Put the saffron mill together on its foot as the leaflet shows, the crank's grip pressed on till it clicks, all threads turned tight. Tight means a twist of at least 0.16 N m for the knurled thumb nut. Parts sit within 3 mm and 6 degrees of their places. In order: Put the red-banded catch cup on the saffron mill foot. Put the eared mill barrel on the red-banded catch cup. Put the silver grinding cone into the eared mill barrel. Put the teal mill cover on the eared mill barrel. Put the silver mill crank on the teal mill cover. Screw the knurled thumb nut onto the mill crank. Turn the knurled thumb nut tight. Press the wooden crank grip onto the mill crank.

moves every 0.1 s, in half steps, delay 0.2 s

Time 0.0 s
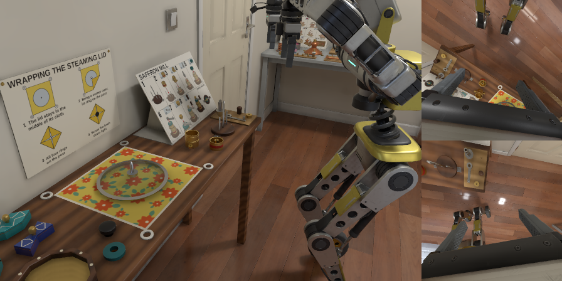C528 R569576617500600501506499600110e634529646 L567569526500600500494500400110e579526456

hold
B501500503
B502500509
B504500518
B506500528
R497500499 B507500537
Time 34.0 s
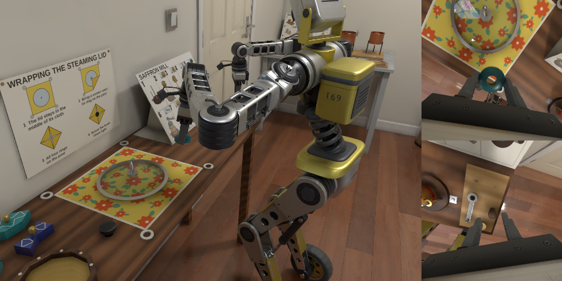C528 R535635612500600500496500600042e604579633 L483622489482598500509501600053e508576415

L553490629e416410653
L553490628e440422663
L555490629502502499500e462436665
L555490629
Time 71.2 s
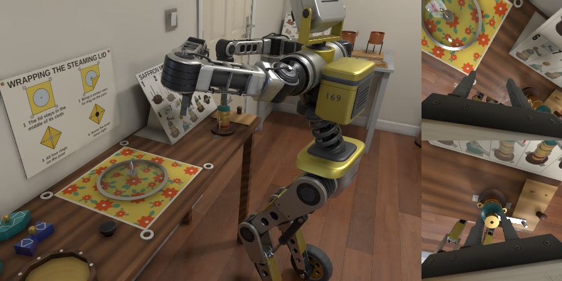C528 R518623570500600500490500599036e573575616 L482610517483598502513500599066e486554444

R500500500500396500500
R500500500500396500500
R500500500500396500500
R500500500501396502500e500492500
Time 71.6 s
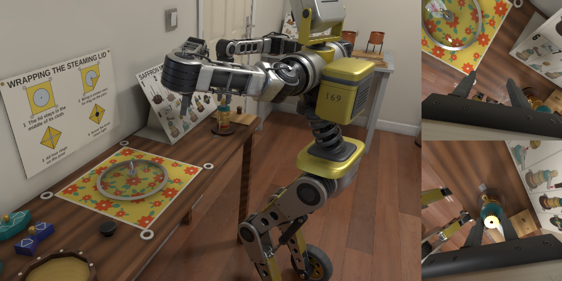C528 R518623570500600500423500563036e573575616 L482610517483598502513500599066e486554444

R500500500501396502500
R500500500501398502500
R500502500500398500500
R500500500502396499500
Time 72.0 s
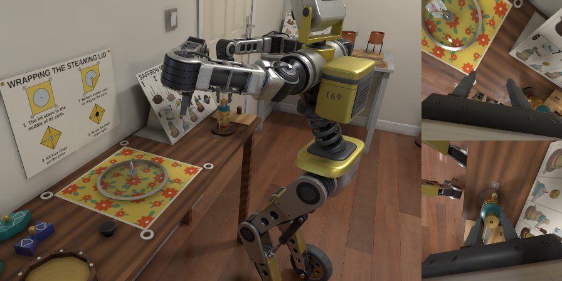C528 R518623570500600500401500490036e573574616 L482610517482598502513500599066e486553444

R500498500502396499500
R500500500501396502500e501490502
R500500500500396500500
R500500500500396500500
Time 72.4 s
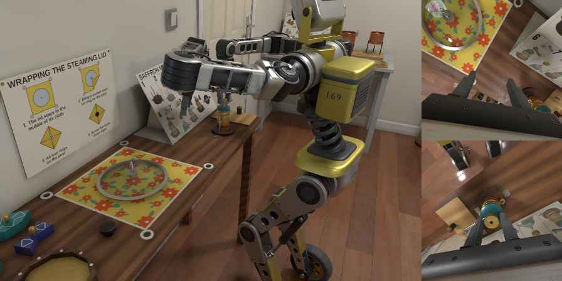C528 R518623570500600500436500423036e573574616 L482610517483598502513500599066e486554444

R500498500500396500500
R500500500500402500500
R500500500500426500500
R500500500498452501500
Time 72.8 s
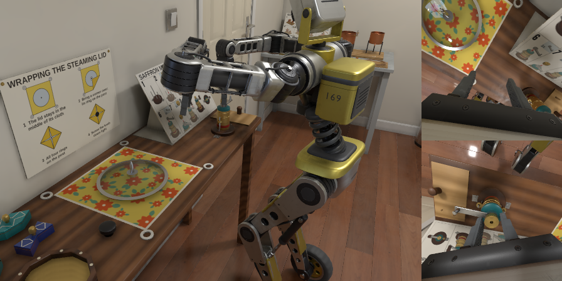C528 R518623570500600500509500400036e573573616 L482610517483598502513500599066e486554444

R500500500498476501500
hold
hold
R500500500500500500465
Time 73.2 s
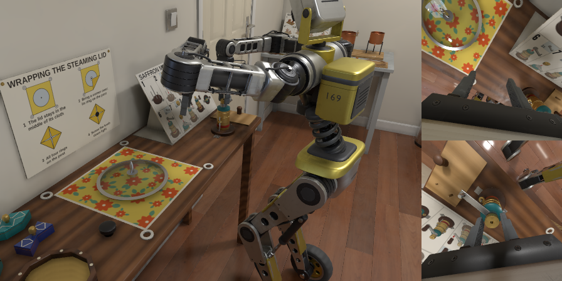C528 R518623570500600500548500412036e573573616 L482610517483598502513500599066e486554444

hold
hold
hold
hold
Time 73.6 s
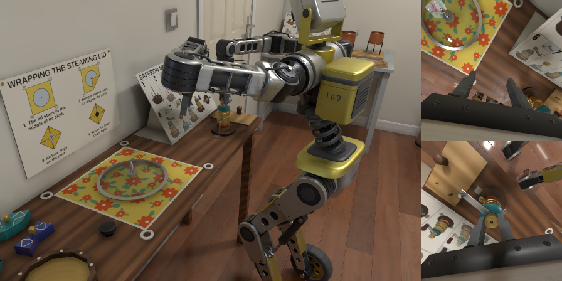C528 R518623570500600499548500412027e573573616 L482610517483598502513500599066e486554444

hold
R500500500500532500500
R500500500500566500500e500496500
R500500500500590500500
R500500500500602500500
R500500500499608498500
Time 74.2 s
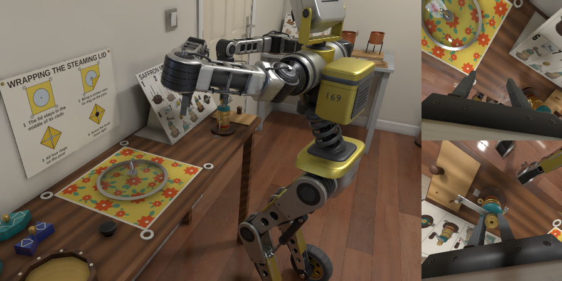C528 R518623570500600500526500403027e573573617 L482610517483598502513500599066e486554444

R500500500499608498500e500500500
R500500500500608500500
R500500500500608500500
R500500500499608498500e500502500
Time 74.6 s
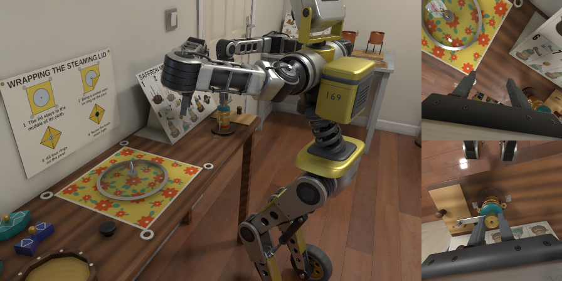C528 R518623570500600500450500414027e573574616 L482610517483598502513500599066e486554444

R500500500499610498500
R500500500500610500500
R500500500500608500500e500500500
R500500500499608498500
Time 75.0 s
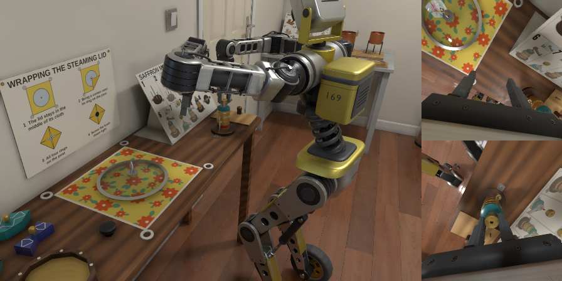C528 R518623570500600500402500478027e573574616 L482610517483598502513500599066e486554444

R500500500499608498500
R500500500500610500500
R500498500498610501500e500500500
R500498500498608501500
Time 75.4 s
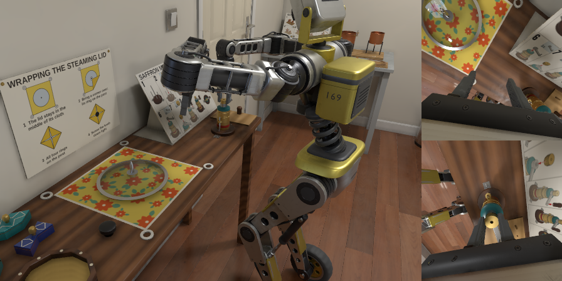C528 R518623570500600500417500556027e573575616 L482610517483598502513500599066e486554444

R500498500497608499500
R500498500497608499500e500504500
R500498500500610500500
R500498500500610500500
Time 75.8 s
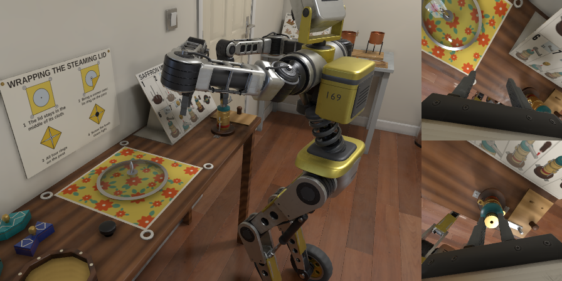C528 R518623570500600500484500599027e573576616 L482610517483598502513500599066e486554444

R500498500498608501500e500500500
R500498500498608501500
R500498500498608501500
R500498500498610501500
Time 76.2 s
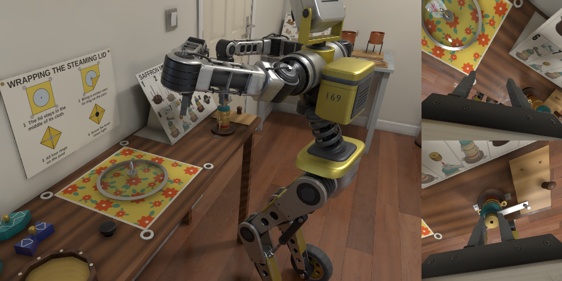C528 R518623570500600500562500579027e573576616 L482610517483598502513500599066e486554444

R500498500500610500500
R500498500500608500500e500500500
R500498500498604501500
R500498500500580500500
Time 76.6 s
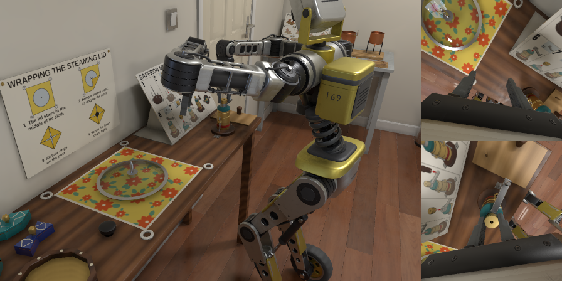C528 R518624570500600500600500508027e572578616 L482610517483598502513500599066e486554444

R500498500500550500510
R500498500500524500509
hold
hold
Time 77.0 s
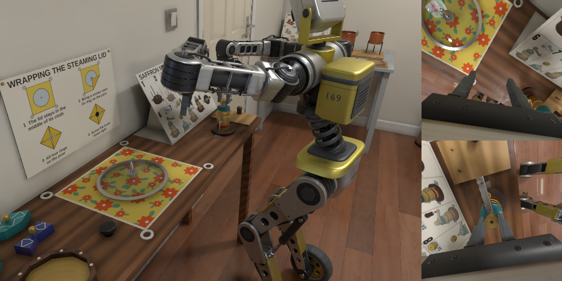C528 R518623570500600500587500451034e573578616 L482610517483598502513500599066e486554444

hold
hold
R500502500500484500500
R500502500500464500500
R500502500500436500500
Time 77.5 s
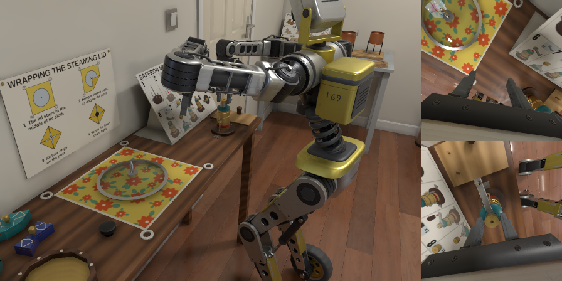C528 R518623570500600500586500449036e573578616 L482610517483598502513500599066e486554444

R500500500500410500500e501490502
R500500500500398500500
R500500500500396500500
R500500500500396500500
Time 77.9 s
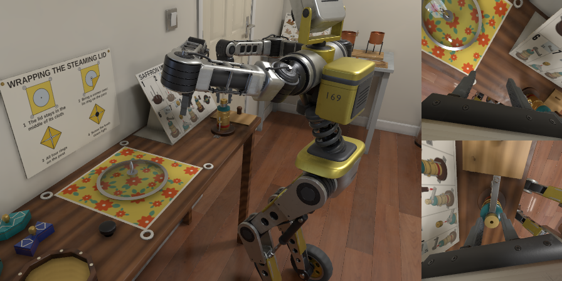C528 R518624570500600500600500501036e573578616 L482610517483598502513500599066e486554444

R500498500500394500500
R500498500500394500500e501490502
R500500500500396500500
R501500502501396502500
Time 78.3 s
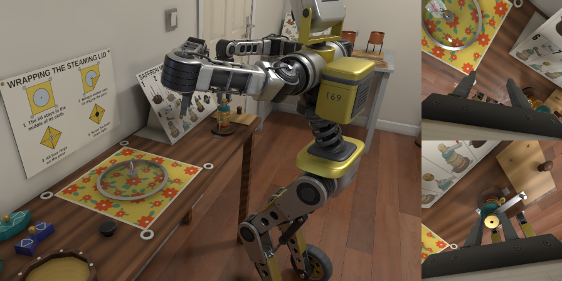C528 R518623570500600500569500572036e573577616 L482610517483598502513500599066e486554444

R500500500500396500500
R500500500500396500500
R500500500500396500500e501490502
R500500500500396500500
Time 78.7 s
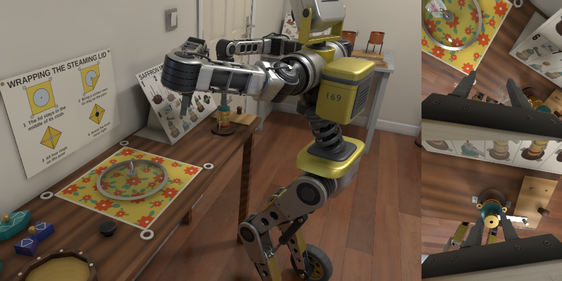C528 R518623570500600500498500600036e573576616 L482610517483598502513500599066e486554444

R500500500501394502500
R500500500501394502500
R500500500500400500500
R500500500500424500500
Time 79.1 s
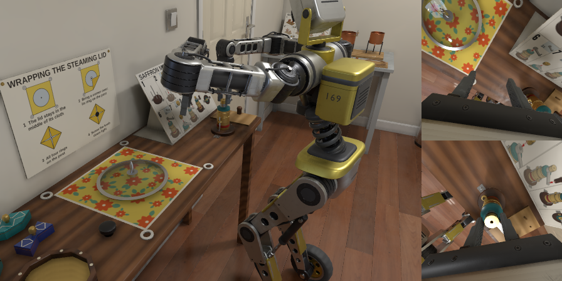C528 R518623570500600500427500569036e573575616 L482610517483598502513500599066e486554444

R500500500500452500500
R500500500500478500500
hold
hold
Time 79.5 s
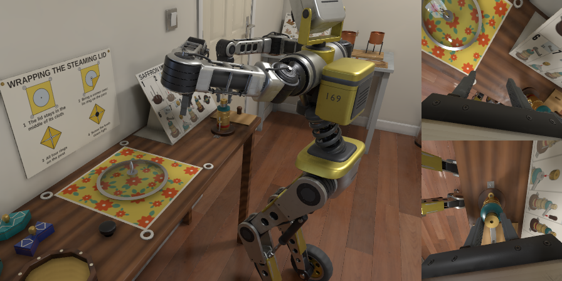C528 R518623570500600499403500526036e573575616 L482610517483598502513500599066e486554444

R500500500500500500465
hold
hold
hold
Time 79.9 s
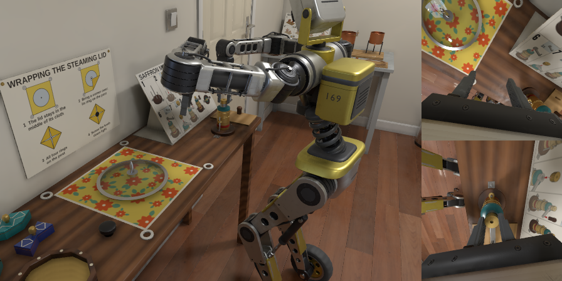C528 R518623570500600499403500525027e573575616 L482610517483598502513500599066e486554444

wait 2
R500500500500530500500e500496500
R500500500500562500500
R500500500500582500500
R500500500500594500500
R500500500500600500500e500498500
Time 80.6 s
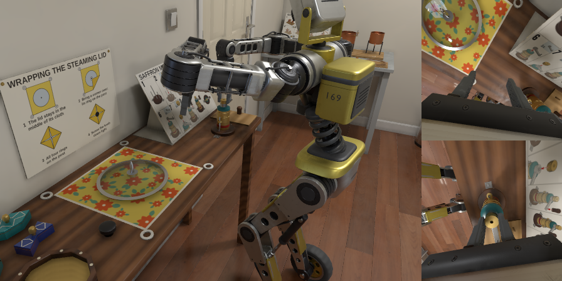C528 R518623570500600500411500546027e573574616 L482610517483598502513500599066e486554444

R500500500499600498500
R500500500499600498500
R500500500500602500500
R500500500500602500500
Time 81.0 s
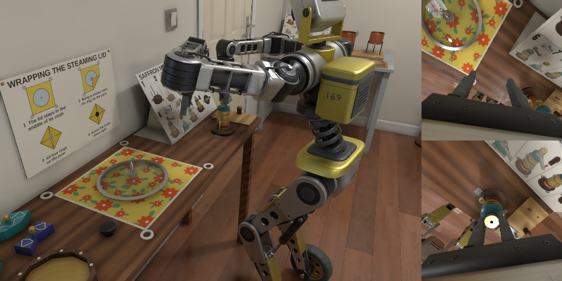C528 R518623570500600500464500593027e573575616 L482610517483598502513500599066e486554444

R500500500499600498500e500502500
R500500500500600500500
R500500500500602500500
R500500500498602501500e500502500
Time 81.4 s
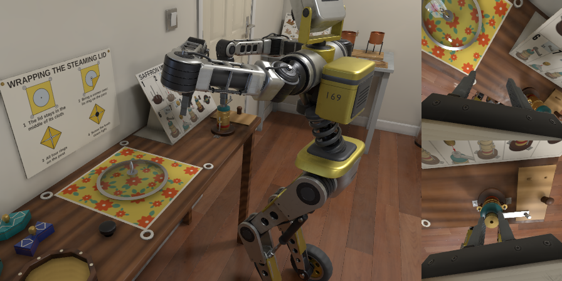C528 R518624570500600500538500592027e573576616 L482610517483598502513500599066e486554444

R500500500498596501500
R500500500500574500500
R498500501500550500500
R498500501500526500500
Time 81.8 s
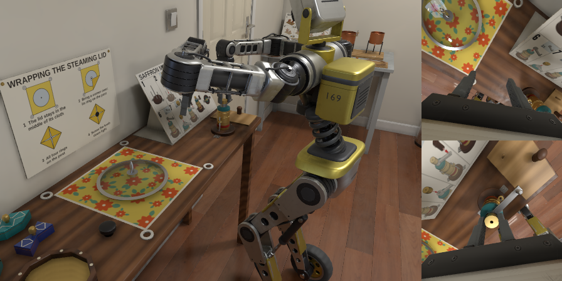C528 R518624570500600500591500542027e573577616 L482610517483598502513500599066e486554444

R500500500
hold
hold
R500500500498518501500
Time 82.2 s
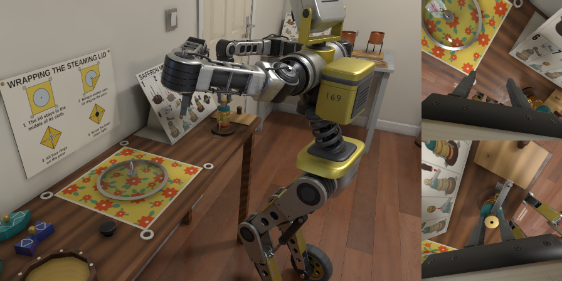C528 R518624570500600500598500521027e573577616 L482610517483598502513500599066e486554444

R500500500498536501500
R500500500500548500500
R500500500500554500500
R500500500500558500500e500498500
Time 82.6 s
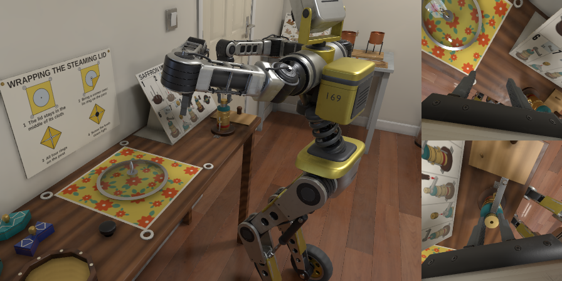C528 R518624570500600500600500504027e573578616 L482610517483598502513500599066e486554444

R500500500500556500500
R500500500500544500500
R500500500500528500500
R500500500500514500500
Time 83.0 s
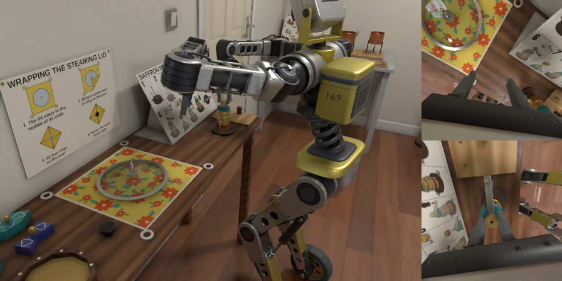C528 R518624570500600500594500465028e573578616 L482610517483598502513500599066e486554444

hold
hold
R500500500500500500513
hold
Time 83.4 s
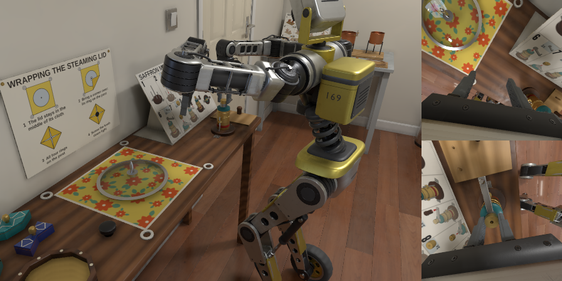C528 R518624570500600500590500457027e573578616 L482610517483598502513500599066e486554444

hold
hold
R500496500
R501476502
R504458509500498500503
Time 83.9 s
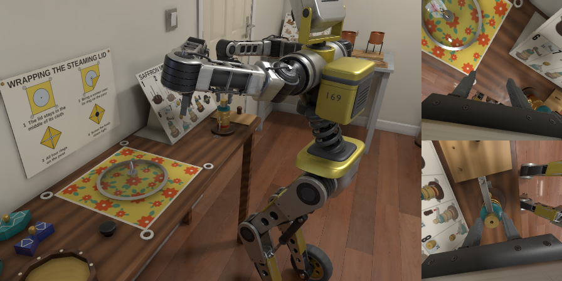C528 R518623570500600500590500457040e573578616 L482610517483598502513500599066e486554444

R517478538500486500500
R533510568500472500500
R543536588500464500500
R546546596500460500500e584516551
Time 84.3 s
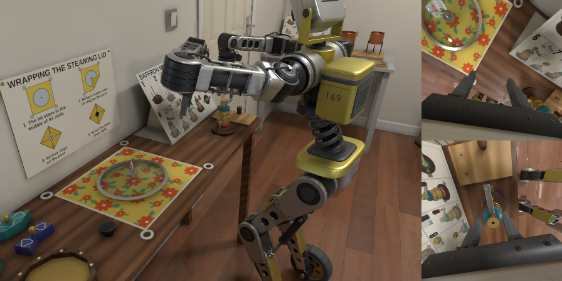C528 R520619576500600500593500464043e575576618 L482610517483598502513500599066e486554444

R548552599500458500500e586514543
R548552599500458500500
R546552594502460499500
R539550583502466499500
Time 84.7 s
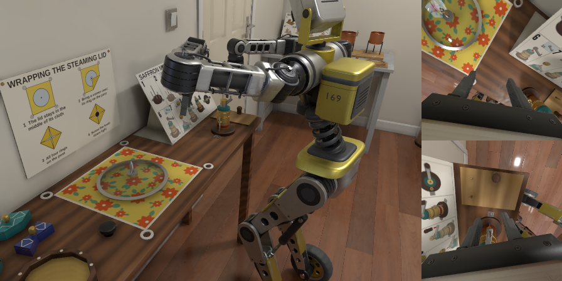C528 R531629597499600499600501493043e593579629 L482610517483598502513500599066e486554444

R525546552500478500500
R511540522500490500500
R502524506
hold
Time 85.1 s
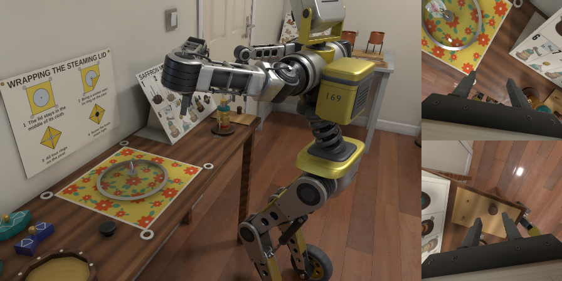C528 R538639611500600499599501514043e607583633 L482610517483598502513500599066e486554444

hold
R499500498
hold
hold
R499500498
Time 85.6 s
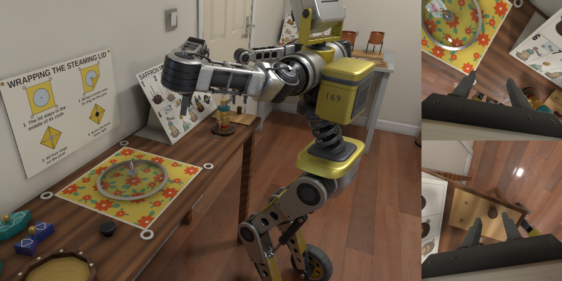C528 R538641612500600500599500515043e607584632 L482610517483598502513500599066e486554444

hold
hold
hold
R501510502
R503522503
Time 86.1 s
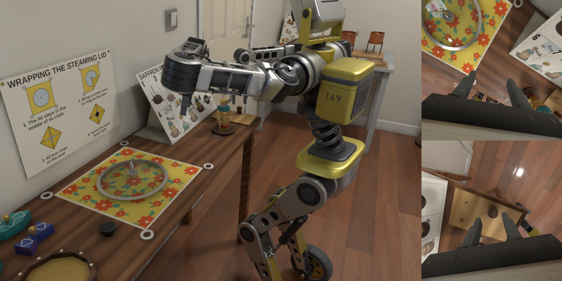C528 R538641611500600500599500515043e607584632 L482610517483598502513500599066e486554444

R503534503
R501540504
R501534502
R500522500
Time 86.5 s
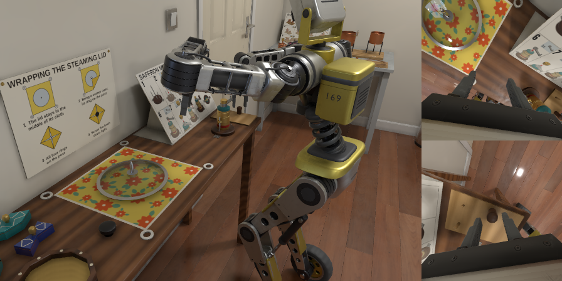C528 R539647612500600500599500515043e607586632 L482610517483598502513500599066e486554444

hold
R500504500
hold
hold
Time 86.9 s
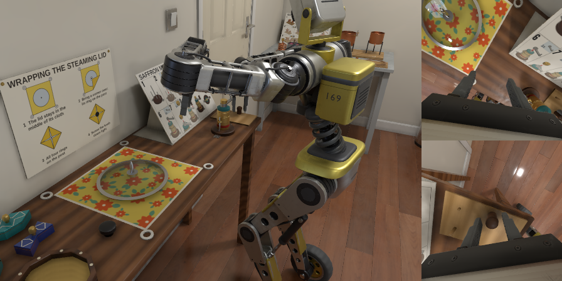C528 R539651612500600500599500515043e607589632 L482610517483598502513500599066e486554444

hold
hold
hold
R501498502
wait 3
R500500500500500500460
R500500500500500500460
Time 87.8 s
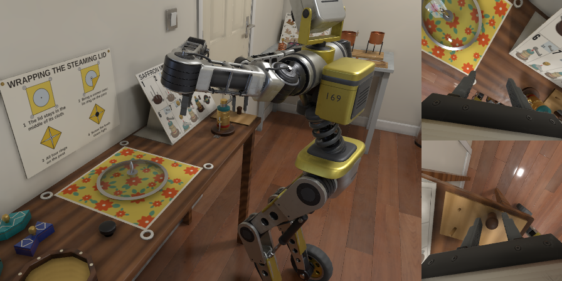C528 R539651612500600500599500515043e608589632 L482610517483598502513500599066e486554444

R500500500500500500475
hold
R500492500e499488503
R500476500
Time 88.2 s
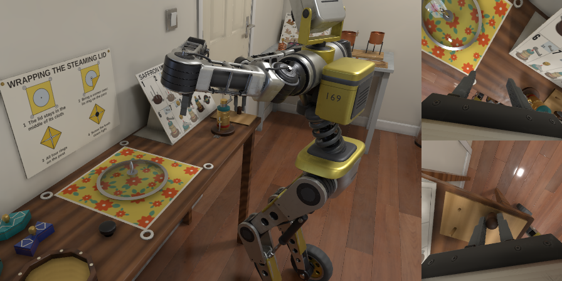C528 R539651612500600500599500515024e608589632 L482610517483598502513500599066e486554444

R498450494500502500500
R492428484500504500500
R480414467500508500500
R470410445499512498500
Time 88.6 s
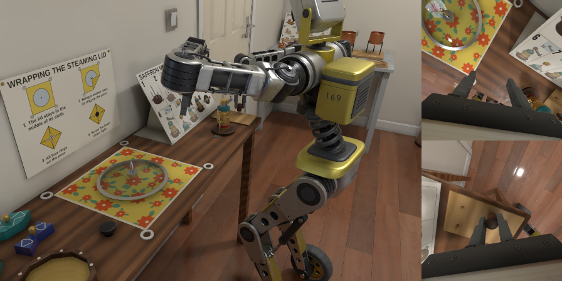C528 R538645612499600500599501514024e608585632 L482610517483598502513500599066e486554444

R461408434499516498500
R457408429500518500500e427456477
R464428437500516500500
R476464456500512500500
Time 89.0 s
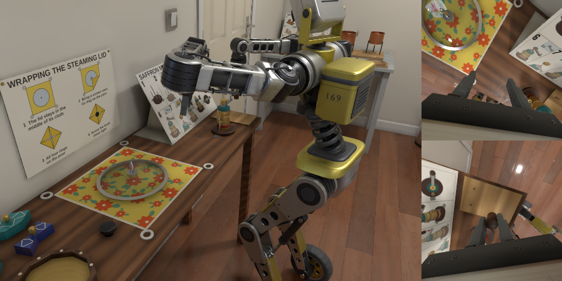C528 R532626601500600500600500506024e598579631 L482610517483598502513500599066e486554444

R487490477
R494498491
hold
hold
